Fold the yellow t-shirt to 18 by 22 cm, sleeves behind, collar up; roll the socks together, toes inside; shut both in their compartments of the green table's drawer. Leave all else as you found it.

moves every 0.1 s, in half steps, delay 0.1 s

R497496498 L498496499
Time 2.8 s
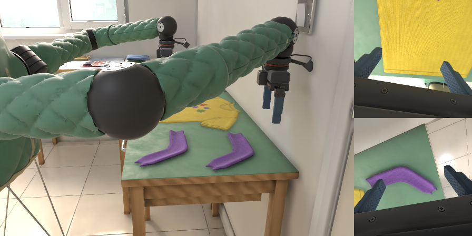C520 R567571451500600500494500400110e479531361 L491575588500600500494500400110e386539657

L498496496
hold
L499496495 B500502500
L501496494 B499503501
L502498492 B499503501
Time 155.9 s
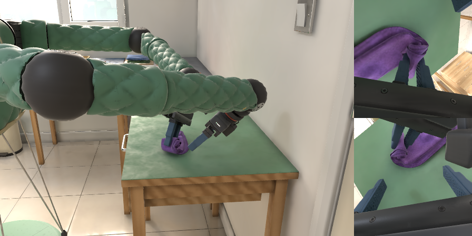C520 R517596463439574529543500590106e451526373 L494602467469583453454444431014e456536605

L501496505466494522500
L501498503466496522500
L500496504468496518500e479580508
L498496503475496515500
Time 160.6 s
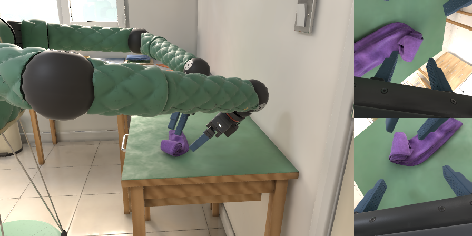C520 R519596462439574529543500590106e451527373 L499592472464577447472438427045e455534609

R511496493 L490490494520480526491e514486462
R512496491 L488490493520480526500e512486463
R512496491e515510523 L491490492520480526497e511492462
R514496492 L487496490519480527500e511502462
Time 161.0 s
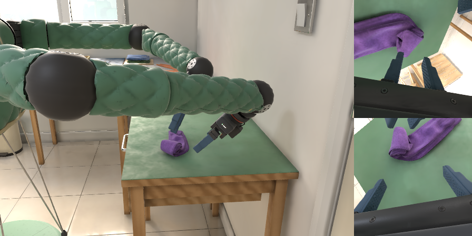C520 R521596460439574529543500590106e452528374 L497591470457577453495445416032e457530604

R515494495 L484496488518482525497e510500459
R510500494 L479502488520482526500e511506462
R508494495 L480496483519480527497e510502459
R503500495 L475506480519480527500
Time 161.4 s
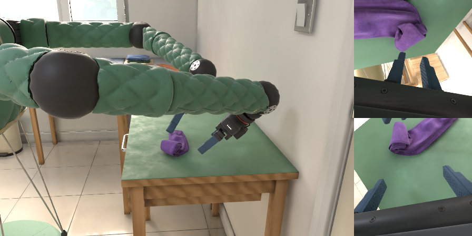C520 R524595459439574529543500590106e452527375 L495590468450575456513457411029e458527600

R504492498 L476500481520480526497
L473506482520480526500
L479504485520480526497
L482504487518480525500
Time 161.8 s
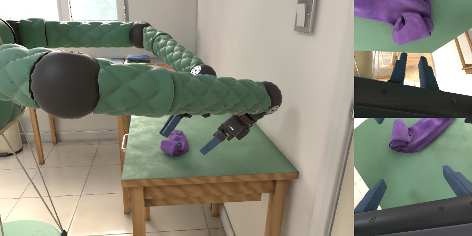C520 R525596458439574529543500590106e453527376 L490591463442570459533474409023e459527594

L484506488516482524500
L488508493516484521500e506532471
L491514495517484522500e502550478
L495518497516484521500e501554479
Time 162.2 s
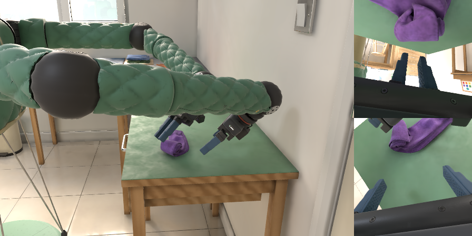C520 R525596458439574529543500590106e453527376 L487594461435565459549495413020e460531590

L492522498514484520500e501558479
L494520499511488516500e499550483
L494518499510490515500e498552480
L498508499
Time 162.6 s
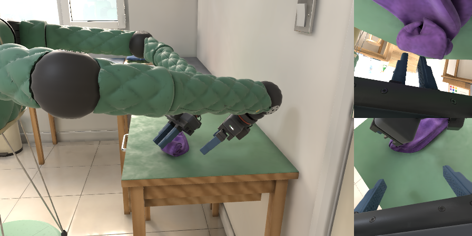C520 R525596458439574529543500590106e453527376 L486599460431560459558511419020e460540589

L497500501
hold
hold
L501504503
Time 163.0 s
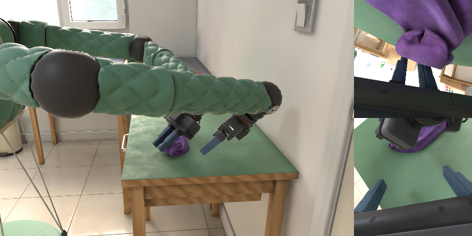C520 R525596458439574529543500590106e453526376 L486600460430558459558513420020e459541589

L501512505
L501516505
L501512505
L502508504
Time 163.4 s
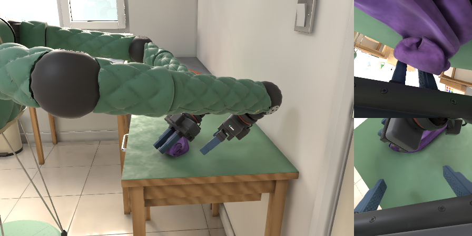C520 R525596458439574529543500590106e453526376 L486602460430558459559513420020e459542589

L504502505500498500500
L506496506497488498500
L512492507493476496500
L514490511491472495500
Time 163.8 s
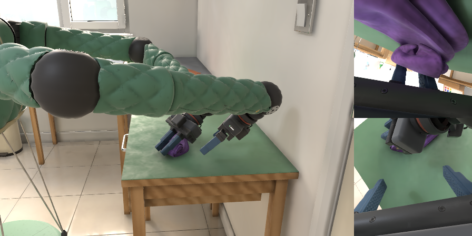C520 R525596458439574529543500590106e453526376 L488603461433558454563511423020e458544594

L516488512491470495500e489514542
L516488512491470495500e488510544
L516488512491470495500e486512543
L516488512491470495500e484514542
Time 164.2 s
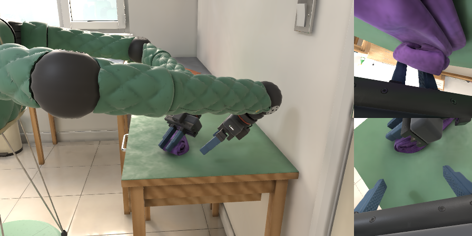C520 R525596458439574529543500590106e453527376 L491602463445558439576506436020e456544602

L516490516492470493500e483512544
L513490517492470493500e484510542
L513488517491470492500e483512541
L513488517491470492500e483506541
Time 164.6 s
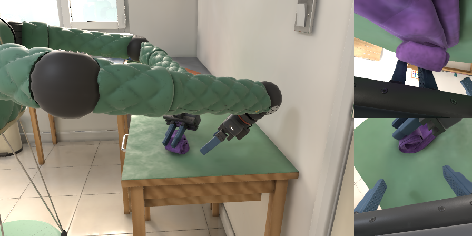C520 R525596458439574529543500590106e453527376 L495600466464555425590498456020e451544616

L512490519492470493500
L509490519491472495500
L508488518492472493500
L504492514496482495500
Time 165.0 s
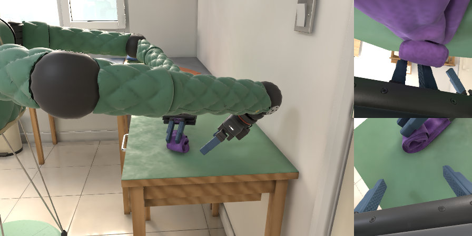C520 R525596458439574529543500590106e453527376 L498599469481552417596492473020e448542623

hold
hold
hold
L499496506501494503500
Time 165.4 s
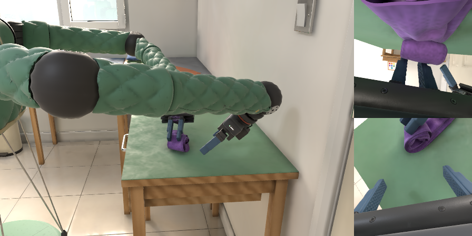C520 R525596457439574529543500590106e453527376 L499598470489551415598490481020e447541627

L498496511501488505500
L499494513501484505500
L499496513500482507500
L501496517500480507500
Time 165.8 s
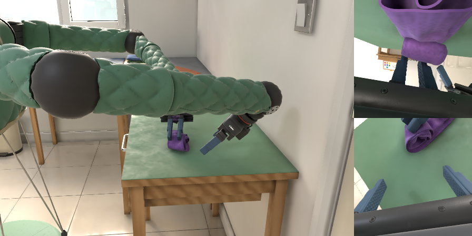C520 R525596458439574529543500590106e453527376 L499598472494552415599494489020e446536629

L500496519502480508500
L500496519503482506500
L500496516501482505500
L500496516502484504500
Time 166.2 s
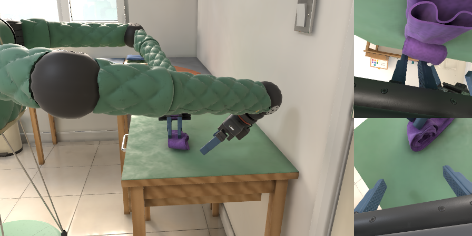C520 R525596458439574529543500590106e453527376 L499598476503553415600499503020e445528631

L500496516502486501500
L501496514502488501500
L499498513502488501500
L499496513501490498500
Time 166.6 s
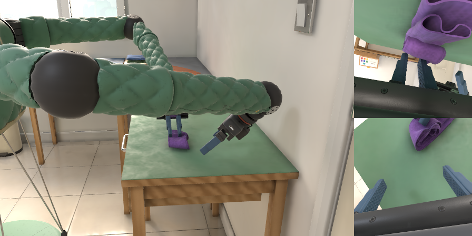C520 R525596458439574529543500590106e453527376 L500598478510553416599501512020e445521632

L498496515501490498500
L500498516503490499500
L499496513503490499500
L497496512502492501500
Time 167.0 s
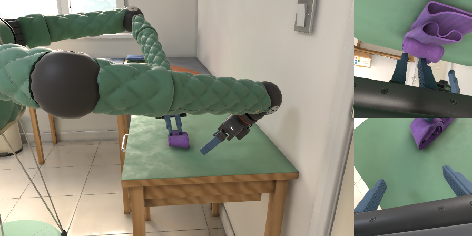C520 R525596458439574529543500590106e453527376 L500598482517554418598500521020e445509630

L497498512502492501500
L497498512502492501500
L499496509503494499500
L499498506
